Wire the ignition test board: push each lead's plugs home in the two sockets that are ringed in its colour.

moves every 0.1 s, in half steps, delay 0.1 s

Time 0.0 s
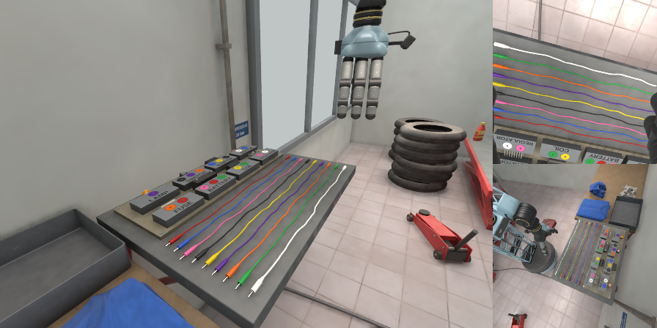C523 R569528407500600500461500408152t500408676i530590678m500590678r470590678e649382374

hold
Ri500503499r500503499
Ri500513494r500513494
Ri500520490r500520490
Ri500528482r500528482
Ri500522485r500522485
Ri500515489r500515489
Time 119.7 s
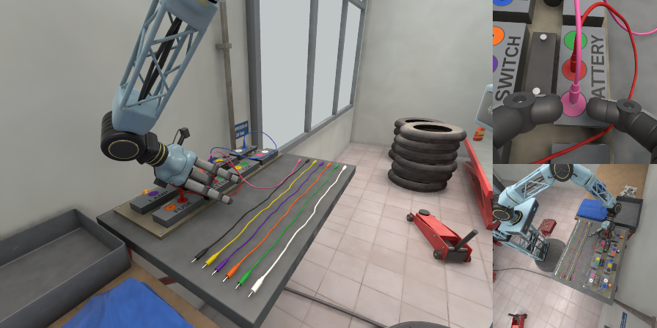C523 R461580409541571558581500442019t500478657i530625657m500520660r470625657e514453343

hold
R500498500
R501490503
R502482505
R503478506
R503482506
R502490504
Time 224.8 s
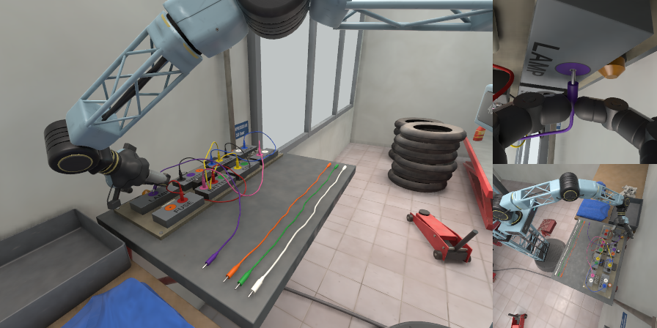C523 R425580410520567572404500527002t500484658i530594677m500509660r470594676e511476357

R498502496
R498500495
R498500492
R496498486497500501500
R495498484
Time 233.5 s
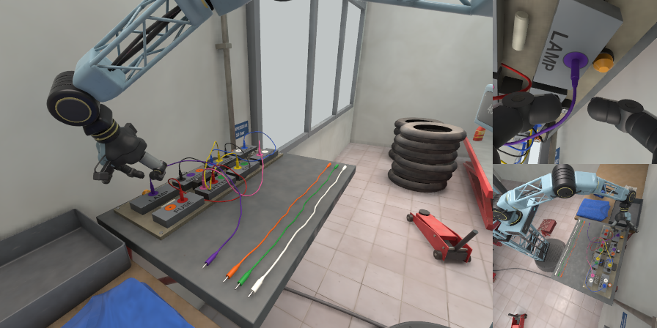C523 R423570402513588546404500526023t500476658i530623658m500522660r470625657e517459370

R527440465460472510500
R539440455465460505500
R543446453470452504500e572420568
R543460453477448503500e562440561
R541474456481446501500
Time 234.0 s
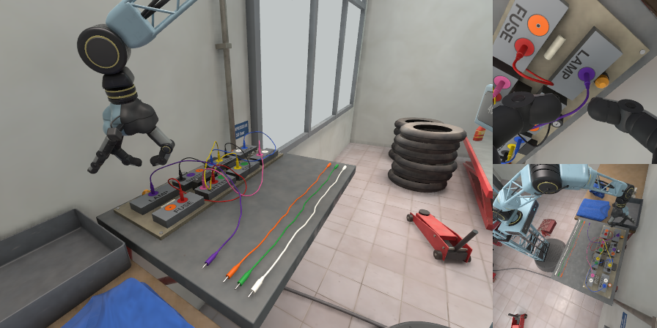C523 R431556392497598520400498496023t500476658i530623658m500522660r470625657e532436387

R539488460487444499500
R533498461491444500500
R532504463494444499500
R531508465494444499500e525500537
R532510468496444500500e526502540
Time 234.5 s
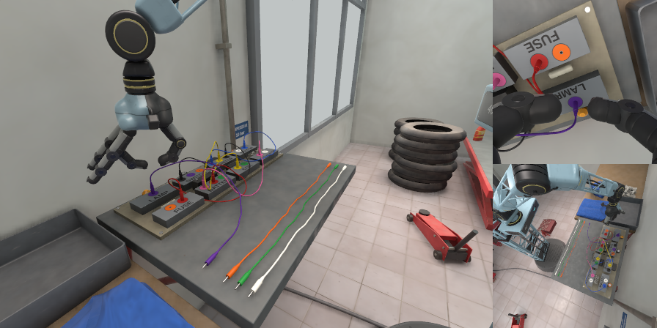C523 R440555382490599509414496449023t500476658i530623658m500522660r470625657e543428396

R530508467496444500500e525504537
R531508465496444500500e521508535
R531508465496444500500
R530508467494444499500
R529506466495444497500
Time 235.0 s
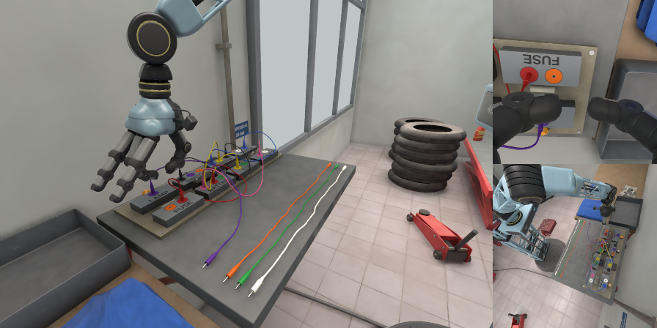C523 R448557373488599500450494413023t500476658i530623658m500522660r470625657e549429405

R529508466497446498500
R530510464497446498500e508524527
R530508467497444498500e508528530
R529508468498444496500e505532528
R529508466498444496500
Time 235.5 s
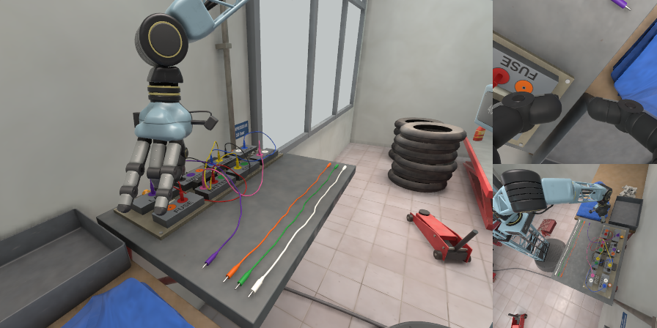C523 R455559364492599492498492400023t500476658i530623658m500522660r470625657e551434412

R530510464498444496500
R530508464498444496500
R529508466498446496500
R527508465498446496500e491528508
R528510463498444495500e487532507
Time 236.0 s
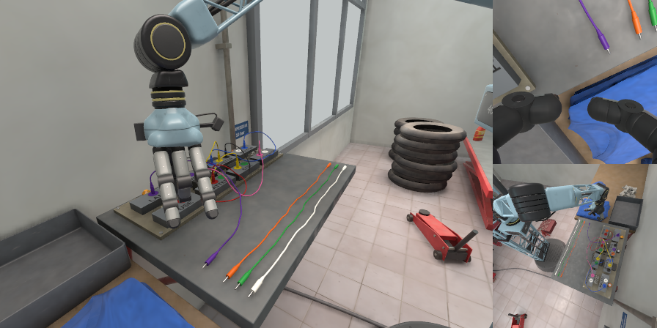C523 R463561355500599488546490412023t500476658i530623658m500522660r470625657e551440416

R529518466500446496500e483534502
R527530465500448496500
R526550466502454497500
R525566468502460497500
R520576472502468497500
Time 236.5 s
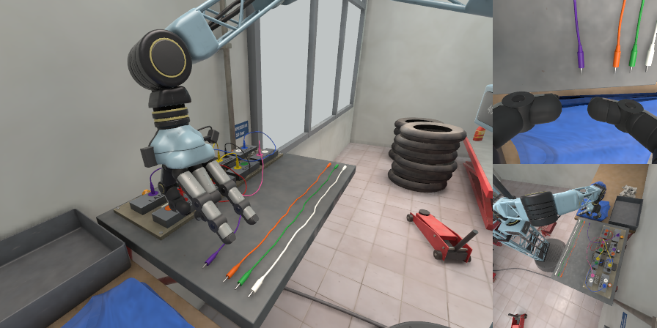C523 R470569346509599491580488441023t500476658i530623658m500522660r470625657e546449416

R516574477502474497500e468550487
R511562485501482498500e475544491
R509546489500488500500e486532497
R506524494500494500500
hold
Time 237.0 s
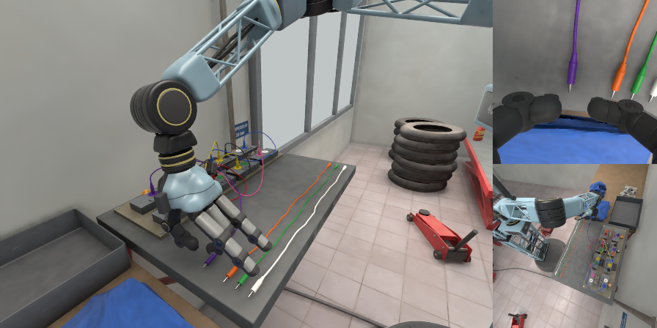C523 R473585341512599494589486457023t500476658i530623658m500522660r470625657e539459413

hold
hold
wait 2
R505510512500504500500t500503500m500496500
R512522523500510500500t500504500m500495500
R516532529500512500500t500504500m500495500
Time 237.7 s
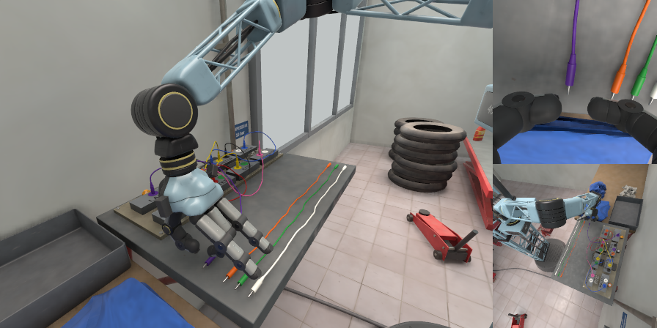C523 R474586342512599494589486456022t500476658i530623658m500521660r470625657e539460413

R513534526500512500500t500504500m500495500
R509530517t500504500m500495500
R503524506m500495500
Rt500504500m500495500
R500504500t500504500m500495500
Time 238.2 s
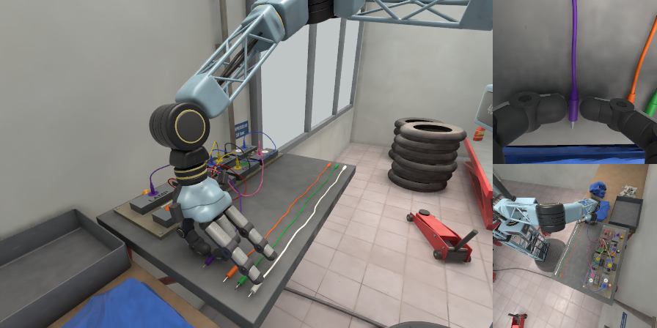C523 R476594347512599493585486449009t500481658i530623658m500514660r470625657e541463416

Rt500504500m500495500
Rt500505500m500499500
Rt500500499m500499499
Rt500501498i500500499m500496497r500498502
Rt500503497i500496503m500492495r500494505
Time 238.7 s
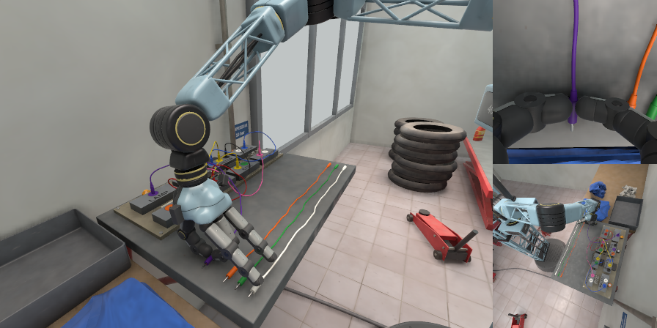C523 R476594347512599493585486450002t500485659i530623658m500511661r470625657e541463416

Rt500504497i500492507m500491495r500493506
R500496500t500506497i500493506m500490495r500493506
R500480500t500509494i500496503m500485491r500492506e508494507
R499456502500502500500t500511493i500496503m500482489r500492506
R496426511503508499500t500512493i500496502m500481488r500492506
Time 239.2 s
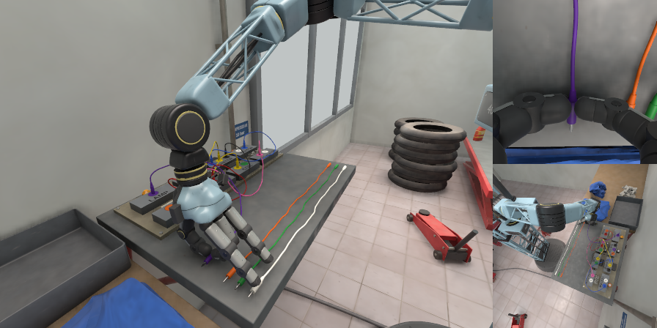C523 R476593347512599493585486450002t500484658i530613667m500510660r470617664e541463416

R490404522505514498500i500497502r500492505
R486390533506524497500e531428502
R482386545507532495500i500495503r500497502e533434503
R477388553508540493500i500496502r500495502e528436495
R474396559510546490500e521440487
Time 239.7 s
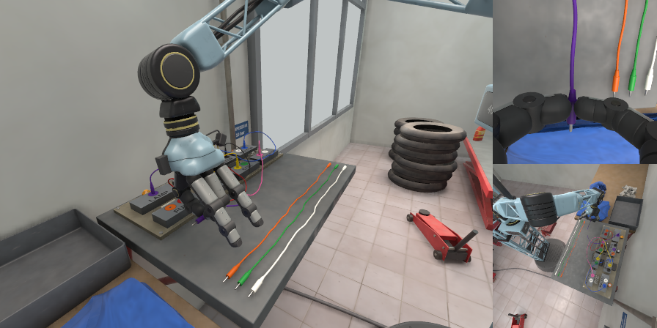C523 R474569353512599495576488436002t500484659i530608670m500509660r470606671e548447417

R473420560511552488500i500497502r500496502e510456483
R473446560511554488500i500495502r500494503e498476483
R474472559511554485500
R475488557509554484500
R476496555509554484500i500496502r500497501
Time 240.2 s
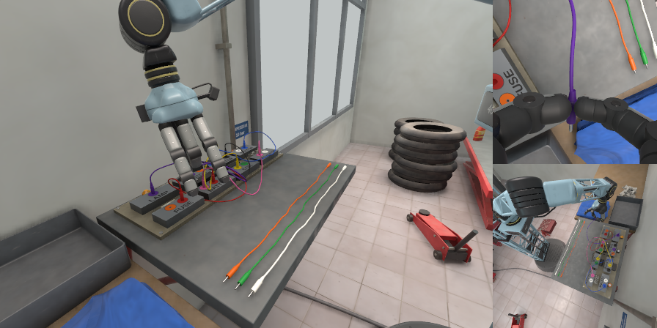C523 R467550368520598497539489409002t500484659i530600674m500509660r470598675e550437414

R476498555506554485500i500495502r500497501
R476498555504554484500e480530498
R476500558504554484500e482536504
R476500558503554483500
R476498558500554484500
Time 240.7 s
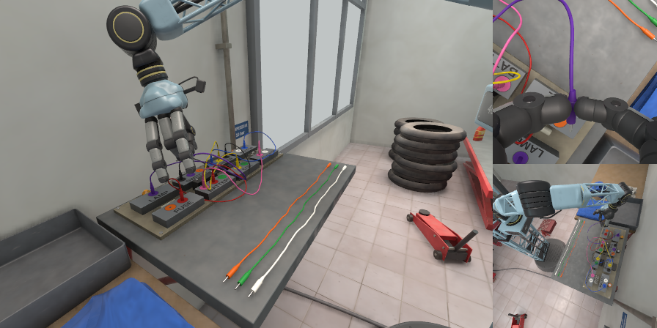C523 R461549382531594488490491401002t500484659i530594676m500509660r470595676e546443412

R477498556498554483500
R476498558497554485500
R477498556495554484500
R478498559493554484500
R478500559492554486500
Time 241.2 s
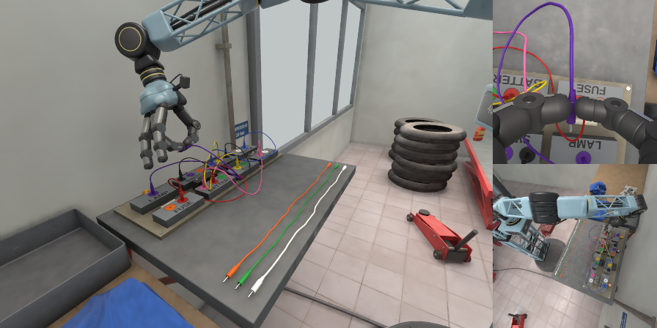C523 R455548397534589470444494418002t500484659i530594676m500509660r470594676e542453414

R478500559491554488500
R481498558490554490500e504550525
R481498558488554489500e509552526
R481498558487554490500e512546527
R480500555486552492500e516542528
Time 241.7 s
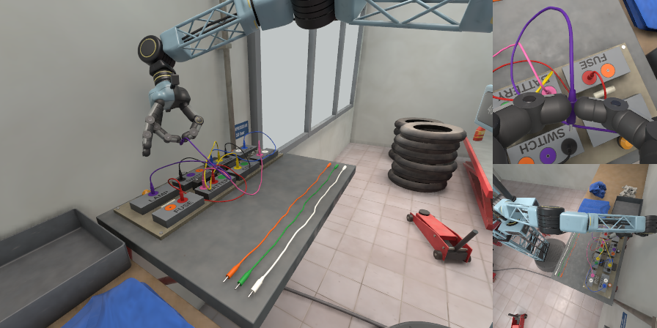C523 R449548411524582448411497454002t500484659i530594676m500509660r470594676e542466418

R483502555484552496500
R482508552484552496500
R486530545485550498500
R487552534487546499500
R496574523488536500500
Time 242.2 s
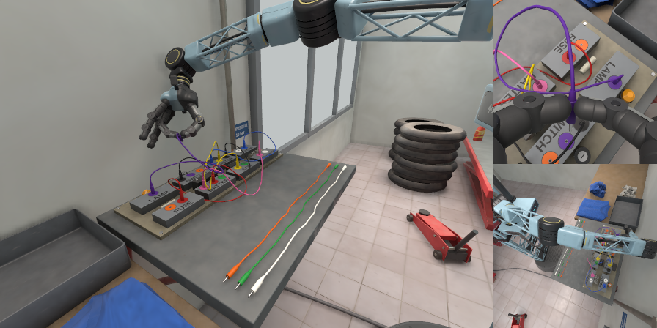C523 R444550424500573432400499498002t500484659i530594676m500509660r470594676e548475427

R498582512491528500500
R499586502495520502500
R503580499496516502500
R503568499496514502500
R502550501497510501500
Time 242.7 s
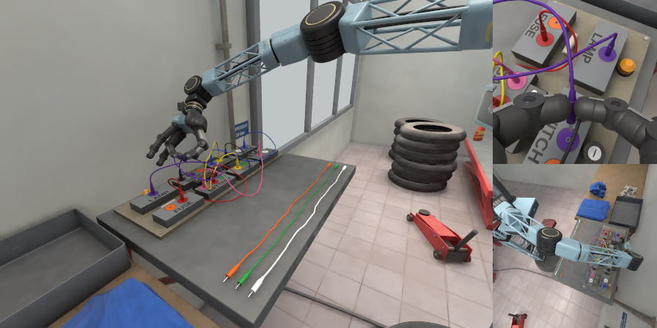C523 R443570427484568428402500522002t500484659i530594676m500509660r470594676e555485434

R501530498500506500500
hold
hold
hold
R496508495
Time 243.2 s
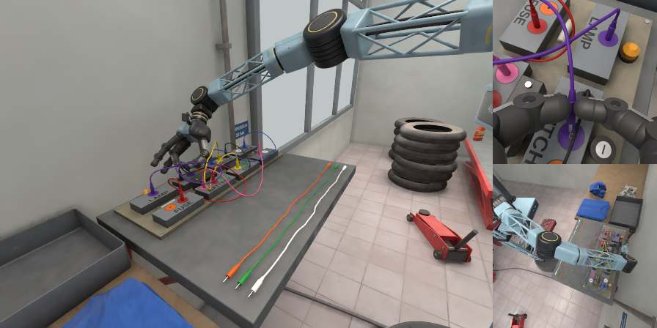C523 R444576428479567429404500528002t500484659i530594676m500509660r470594676e557488435

R496514495
R497514494
hold
hold
hold
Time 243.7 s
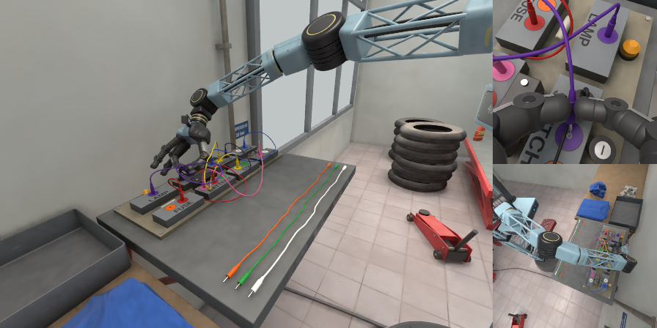C523 R443578428479567429404500528002t500484659i530594676m500509660r470594676e556490435

R500506496501496498500
R501510498
R499514497
R499514497
R501510498
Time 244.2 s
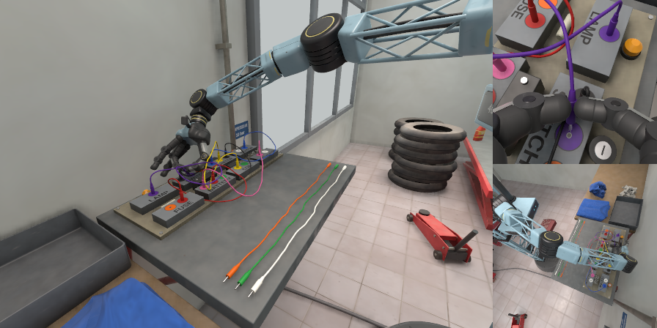C523 R443579429480567429404500526002t500484659i530594676m500509660r470594676e555491434

R503508499
R502508501
R502508501
R501504503
R502500504
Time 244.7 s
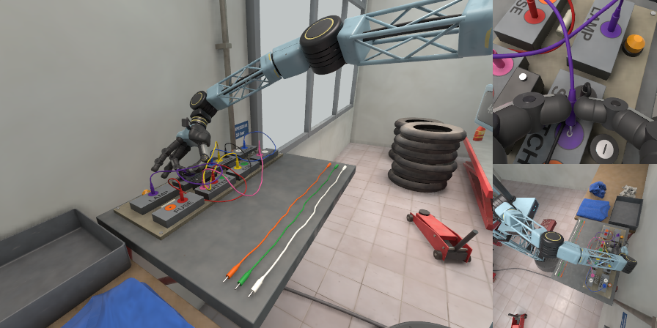C523 R443581429481567429404500526002t500484658i530594676m500509660r470594676e555492434

R502500508
R503498511503500499500
R506498515
R505496519504498500500
R505498519505498498500
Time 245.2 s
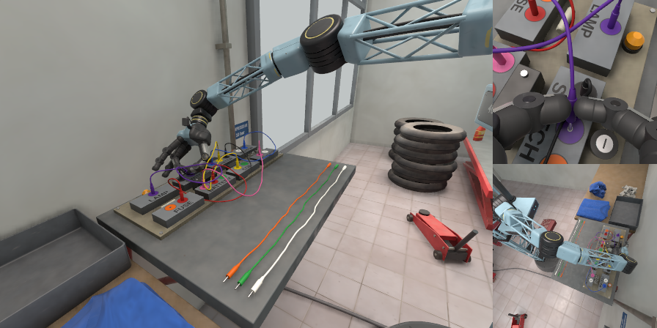C523 R444580430481568429404500527002t500484659i530594676m500509660r470594676e555492434

R505498519
R505498519504500500500t500514492m500481488
R504500518504500500500
hold
hold
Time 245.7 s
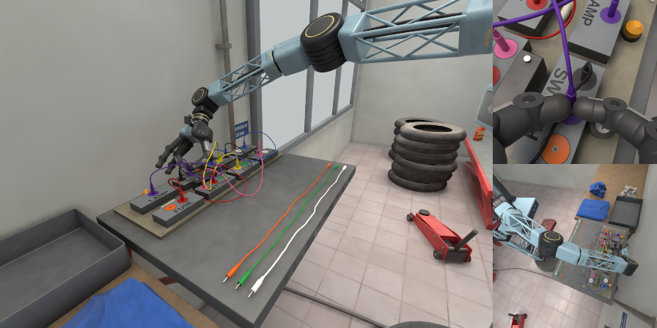C523 R445580435481570432404500527001t500484660i530594676m500508660r470594676e555491434

hold
hold
hold
R502502504
R503504506
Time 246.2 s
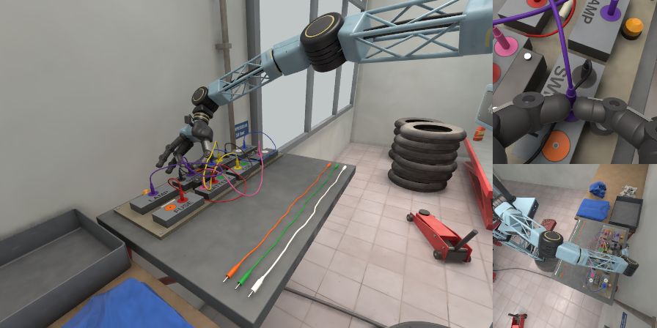C523 R445579435481571432404500527001t500484660i530594676m500508660r470594676e555491434

R502504508
R501504507
R501502503t500512492m500485491
R502504501
hold
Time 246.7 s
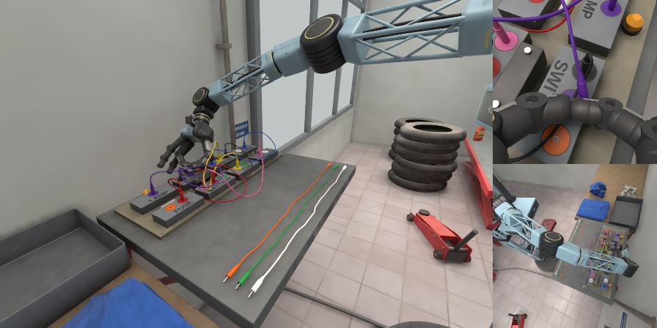C523 R445580437481571432404500526000t500487658i530594676m500504657r470594676e555492434

hold
R499500497
hold
R500500500t500510494i500496502m500487493r500496501
R499498502500498500500t500507495i500502499m500492495r500502499
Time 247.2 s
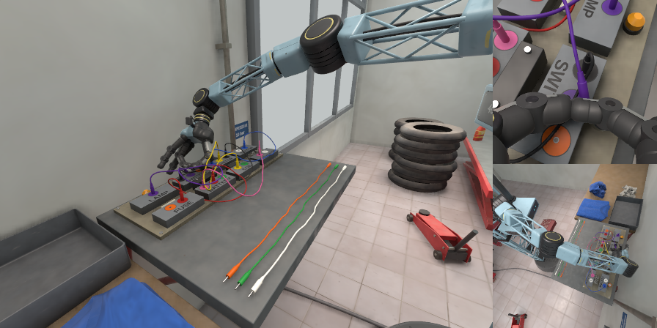C523 R445581436481571432404500526000t500487658i530594676m500504657r470594676e555492434

R498496499500494500500t500498497i500515492m500504499r500515492
R496494495503490499500t500490500i500528483m500515502r500528483
R496494495503490499500t500488501i500522487m500518503r500522486
R495494497503490499500t500491501i500515489m500514503r500515489
R497498498501490498500i500509493r500508494
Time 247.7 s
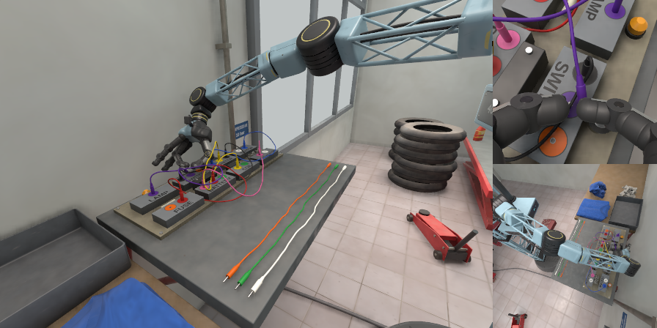C523 R445580436485572432402500521011t500480657i530615664m500515659r470615664e551493431

R495498497501490498500t500499500
R496500495503490499500r500503498
R496498495502490501500t500501500i500501499m500499500r500503498
R495498497502490501500
R495498497501490498500r500501499
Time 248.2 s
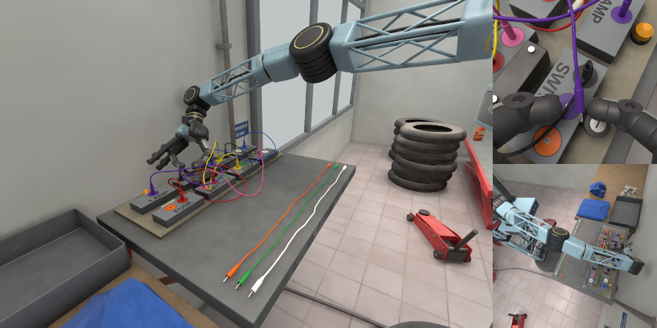C523 R444579435491573432401500513022t500476658i530624657m500522660r470624658e545498425

R496500495501490498500t500501500m500499500
R496500495503490499500
R498500496503492499500e456560436
R500500496500494500500e461558439
Re478536462
